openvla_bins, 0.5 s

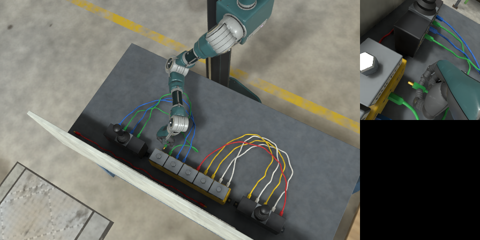R -63 124 1814, 18 67 72, -82 -30 48, 1, tips 18 36 106, 19 58 108, 7 45 63, -10 43 56, -22 42 51. Base. Camera 1760, -9 -38 -92

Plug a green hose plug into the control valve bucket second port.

119 142 123 129 128 128 0 128 128 128 128 128 128 128 128 128 128 128 128 128 128 128 128 128 128
